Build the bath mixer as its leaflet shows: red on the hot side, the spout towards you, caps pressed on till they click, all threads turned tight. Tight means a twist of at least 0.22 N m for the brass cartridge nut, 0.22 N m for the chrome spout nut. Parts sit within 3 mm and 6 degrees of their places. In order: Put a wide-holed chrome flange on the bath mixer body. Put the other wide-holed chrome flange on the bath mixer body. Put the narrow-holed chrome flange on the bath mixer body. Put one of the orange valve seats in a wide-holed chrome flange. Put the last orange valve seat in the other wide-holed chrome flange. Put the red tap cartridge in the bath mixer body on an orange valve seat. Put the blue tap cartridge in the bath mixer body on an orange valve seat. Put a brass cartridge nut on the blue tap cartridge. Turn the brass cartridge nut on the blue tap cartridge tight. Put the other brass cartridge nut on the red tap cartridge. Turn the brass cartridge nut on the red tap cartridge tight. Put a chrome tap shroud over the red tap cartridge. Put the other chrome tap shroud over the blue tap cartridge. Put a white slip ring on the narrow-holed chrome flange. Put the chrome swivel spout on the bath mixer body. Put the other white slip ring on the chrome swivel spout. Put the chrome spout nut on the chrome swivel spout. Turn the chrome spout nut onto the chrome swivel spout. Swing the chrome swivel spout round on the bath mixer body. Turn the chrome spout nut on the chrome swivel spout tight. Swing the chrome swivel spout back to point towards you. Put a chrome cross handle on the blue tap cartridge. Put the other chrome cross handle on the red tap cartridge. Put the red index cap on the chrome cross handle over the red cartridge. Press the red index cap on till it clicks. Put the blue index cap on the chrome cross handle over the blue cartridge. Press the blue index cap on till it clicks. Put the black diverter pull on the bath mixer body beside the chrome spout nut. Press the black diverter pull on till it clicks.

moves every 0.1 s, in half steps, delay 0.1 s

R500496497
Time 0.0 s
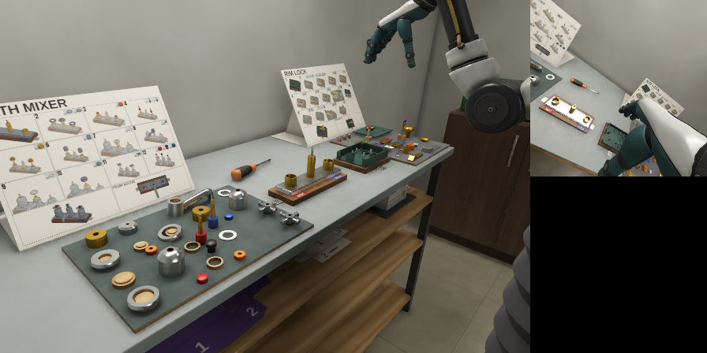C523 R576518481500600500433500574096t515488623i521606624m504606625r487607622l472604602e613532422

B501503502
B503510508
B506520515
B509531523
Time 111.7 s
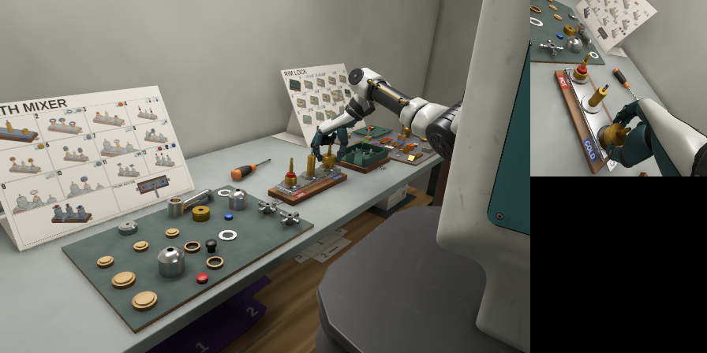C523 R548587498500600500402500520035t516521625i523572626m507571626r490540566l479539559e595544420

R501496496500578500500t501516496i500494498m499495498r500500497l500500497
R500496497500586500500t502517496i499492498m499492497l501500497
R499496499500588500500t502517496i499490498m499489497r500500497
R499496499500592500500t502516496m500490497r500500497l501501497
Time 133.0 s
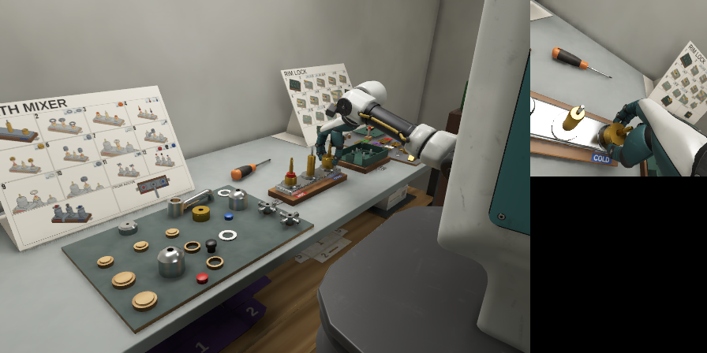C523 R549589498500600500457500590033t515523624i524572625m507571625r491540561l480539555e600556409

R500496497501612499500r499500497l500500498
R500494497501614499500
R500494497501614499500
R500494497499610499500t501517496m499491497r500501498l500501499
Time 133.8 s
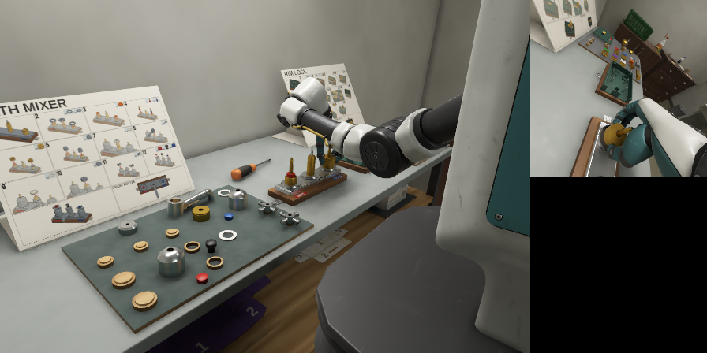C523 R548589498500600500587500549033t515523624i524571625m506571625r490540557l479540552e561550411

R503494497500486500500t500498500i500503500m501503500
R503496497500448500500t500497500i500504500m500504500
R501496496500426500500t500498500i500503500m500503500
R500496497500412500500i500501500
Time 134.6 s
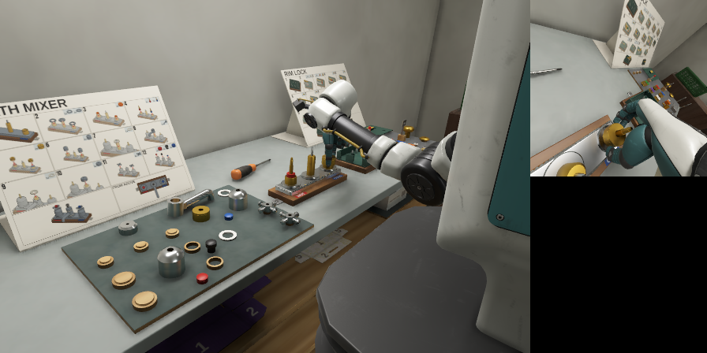C523 R549588498500600500525500597041t515519625i524574625m507575626r490539559l479539554e580561406

R500496497499396501500r500500503
R500496497500398503500r500500502l500500502
R499496499500402503500r500500502
R500496497499408501500l500500502
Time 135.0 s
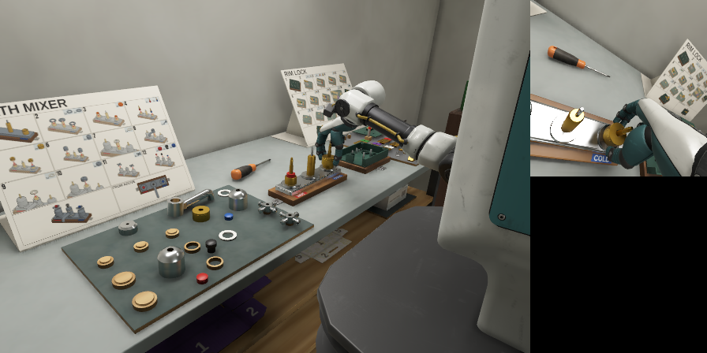C523 R549589498501600500444500583041t515519625i524574625m507575626r491539564l479539557e599557409

R499494499499410501500r500501501l500500502
R499494499500430503500t500503500i500499500m500499500r500501501
R500494497500464503500t500508499i499497500m499496499
R501496496499506501500t500504500i500496500m500496500
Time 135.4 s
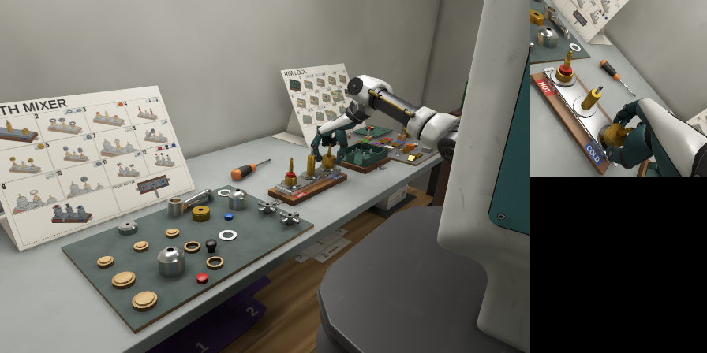C523 R548589498500600501409500541039t515520625i524574625m507574626r491540565l479539559e600548416

R503496497500550500500t500505499i500498500m500498499
R500496497500578500500t501511498i500496499m500496499r499500498l500501498
R500496497500590500500t502517496i499492498m499493497r499500497l501500497
R500496497500594500500m499492498l501501497
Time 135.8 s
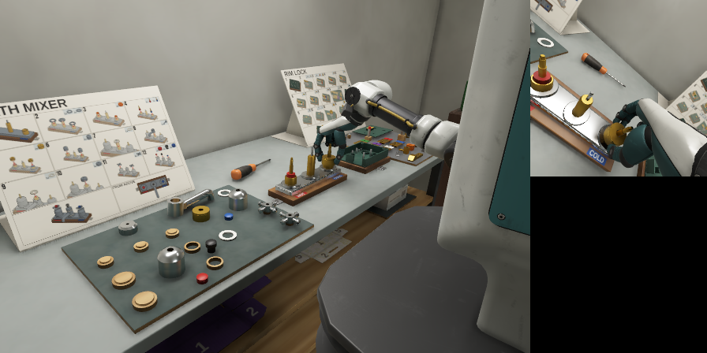C523 R549589498500600500430500572034t515523624i524572625m506572625r490540565l479539558e603552413

R499496499500596500500t502516496i498490498m500491498r500500497l501501498
R499494499501598499500r500500497l501500498
R500494497501570499500t503516496l500500498
R500494497501530499500t504517496r500500497l500500498
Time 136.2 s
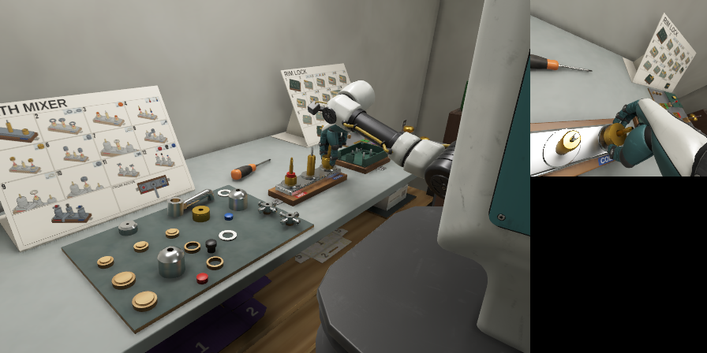C523 R548589498500600500491500600032t512524624i524571625m506572625r490540561l479540555e592560407

hold
Rt507517496i499492498r500501497l500501498
R501494499500502500500t507519495i498490498m499490497l500501498
R501494499500504500500t508533488i498483496m499483494r500501499
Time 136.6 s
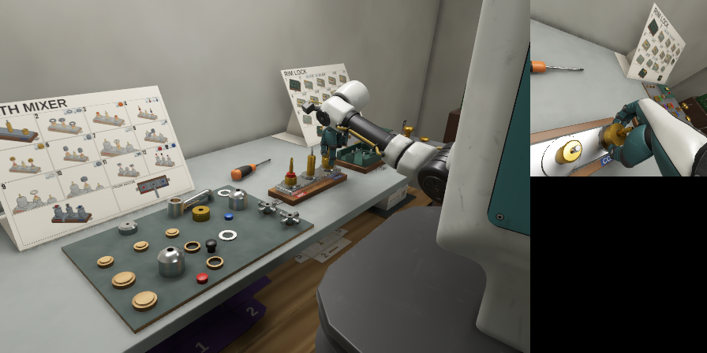C523 R548589498500600500497500600032t513523624i524571625m507571625r490541558l478541553e589561406

R500494497500508500500t509546478i497476492m499477490r500502499
R499494496500518500500
R500494497500530500500i496476492m499477490l500501499
R500494497500534500500t510542482i495478493m498478491r500501499
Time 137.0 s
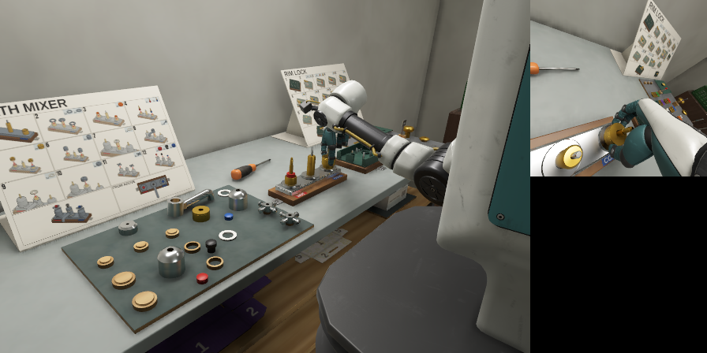C523 R548589498500600500506500600030t512525624i526570625m507571625r490543557l478541552e587561406

R500494497501536499500t511538485i495481494m498481493
R500494497501536499500t511531489i496484495m499484494
R500494497500536500500t510523493i498489497m500489496
R501494496500524500500t504510498i499495499m500495499
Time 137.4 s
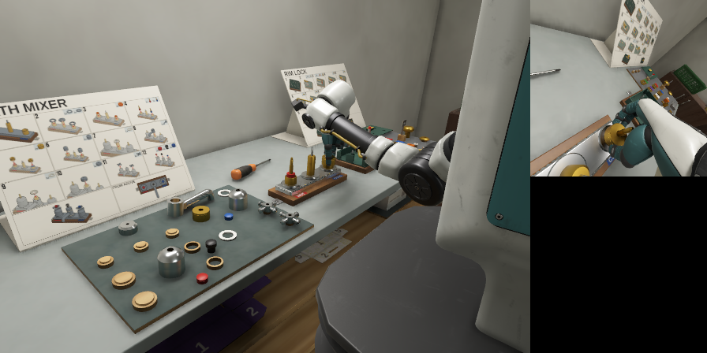C523 R548588498500600500531500595031t512524624i524570625m506571625r490543556l478542551e579561405

Rt500499500i500501500m499500500
Rt501497500i500502500m499502500
R501496496500502500500t501496500i500504500m500504500
Rt503494500i499504500m500505500r500498503l500498503
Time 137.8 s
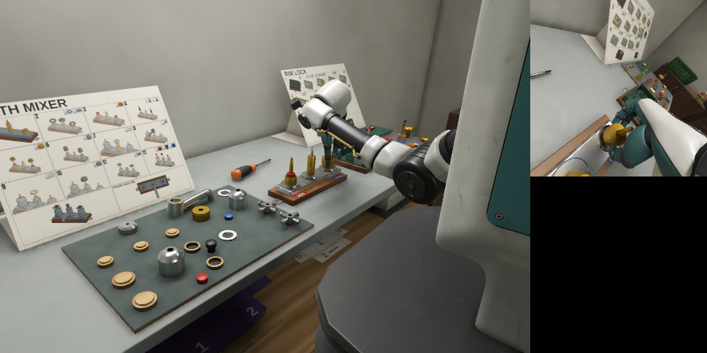C523 R548588498500600500538500593036t511521624i525573626m506573626r490543556l478542551e577560406

R499498499500498500500t503497500i499504500m501502500r500499503l500499503
R500498500500464500500t503500500i499499500m500498500r500498507l501498505
R501496499500424500500
R501496496500434500500r500500504l500500503
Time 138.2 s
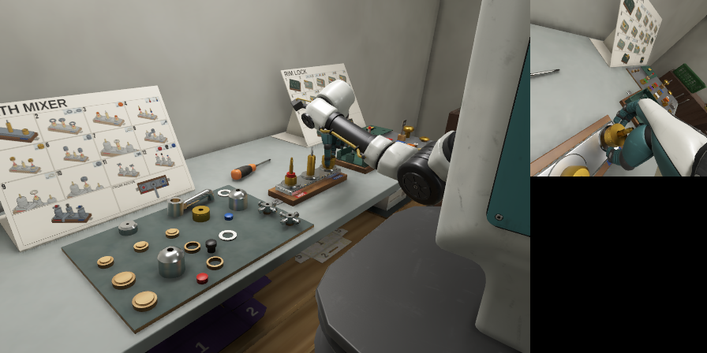C523 R548589498500600500522500598042t514518624i524575626m506575626r490541561l478540555e579561406

R501494496501468501500r500500502l500500503
Rt500501500r500500502l500500502
Rt500503500i500496500m500496500r500499502l501499502
Rt500504500i500495500m500494500
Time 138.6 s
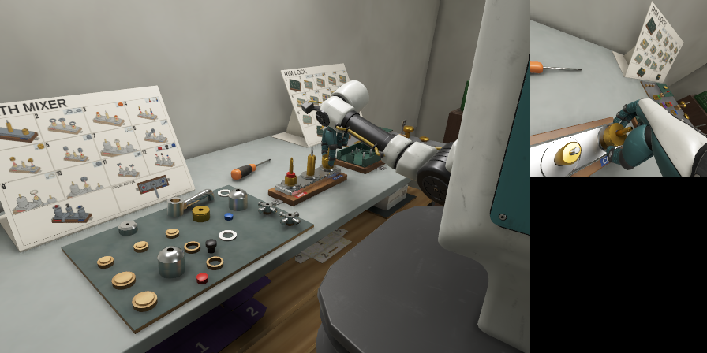C523 R548588498500600500499500600039t515520624i524573625m506574626r490541565l478540558e588561406

Rt500504500i500495500
Rt501505499m500497498
Rt502526493i498487497m500487495r500500498l500500499
Rt505544481i497478492m499478490r500500497l500500497
Rt506550474i496473489m499474488l501500497
R500496497500510500500t506548476r500500497
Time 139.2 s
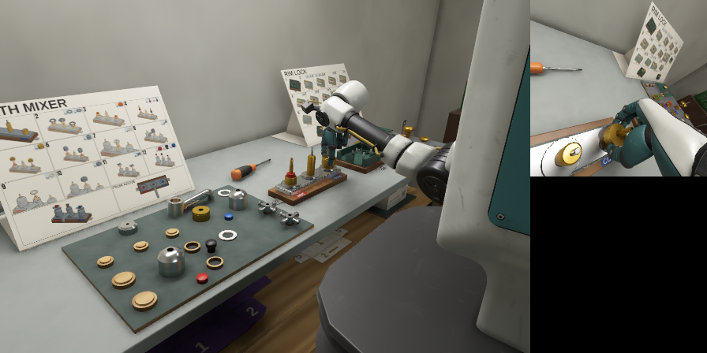C523 R548588498500600500499500600032t515523624i524570626m506571625r490540565l479539559e588561406

R500496497500522500500i497473490r500500497l501501498
R500496497499530499500t506544479i498474491m501476490l500500498
R503496497499532499500t506540483i499477493m501479492r500500497l500500498
R503496497501522499500t507533488i498482495m501482494l500500498
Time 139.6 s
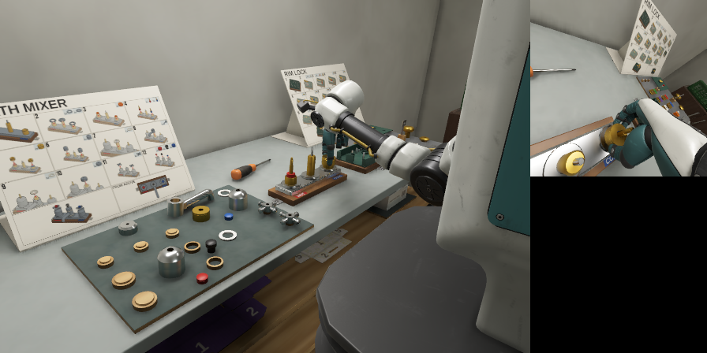C523 R548588498500600500512500599030t512524624i523570625m504570625r491540561l479540555e584561406

Rt508526492i498486496m501485495r500501497l500501498
Rt509520495i497490497m501488496l500501498
Rt509514497i498492498m500491497
Rt508512498i498493499m500492498r499501498l500501499
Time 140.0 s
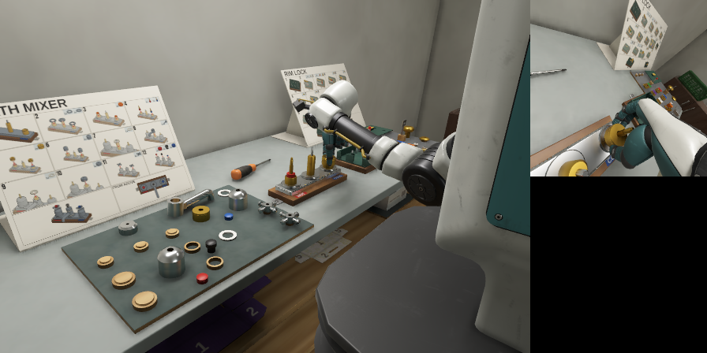C523 R548588498500600500521500598031t511523624i525569625m507571626r491541557l479540552e581561405

Rt508517496i498491498m499489497r499501499
R501496496t509526493i497486497m499485495l500501499
Rt509532489i497483495m499482493r500502499
R501496496500502500500t509533488i497482494
R501496496500510500500
R500496497500518500500t510531489i496483495
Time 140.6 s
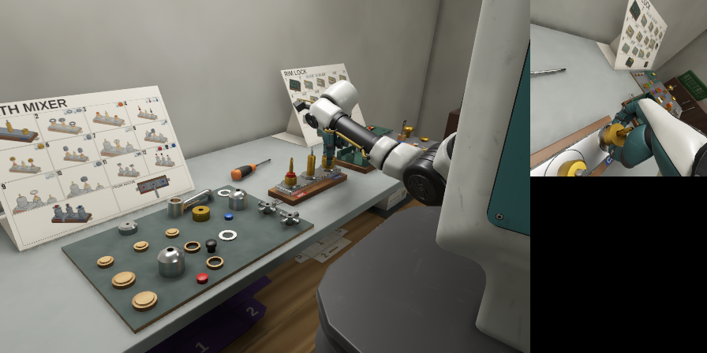C523 R548588498500600500522499598031t512524624i525569625m506570626r490543556l478542551e581561405

R500496497500524500500t510530490m499483494
R501496496500524500500t511529491i496485496m499484494
R501496496500518500500t512527492i497486496m499485495
Rt513525493m499486495
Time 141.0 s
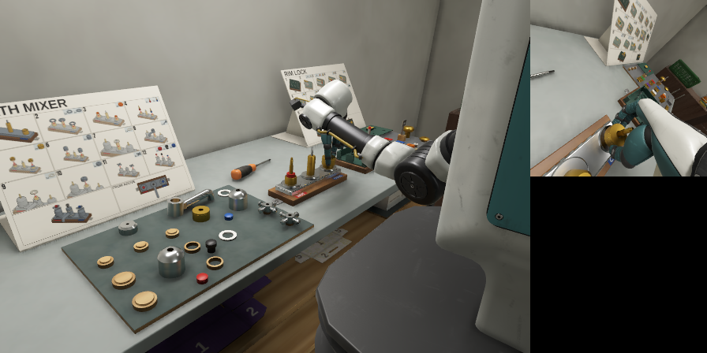C523 R548588498500600501536500593031t511524624i525569625m506571626r490543556l478542551e577561406

Rt513523493i497487496
Rt513522494i497488497
Rt513522494m499487496
Rt513525493i497487497m500486495
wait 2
R501496496500512500500
R501496496500522500500
